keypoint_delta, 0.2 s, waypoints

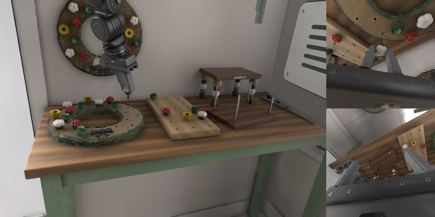R 289 -6 602, 0 100 0, -100 0 -8, 110. L -107 229 755, 22 94 26, -77 0 64, 28. Camera 328, 2 37 93, 100 -5 0

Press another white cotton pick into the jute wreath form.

R500500500 L501500500506500494493500506
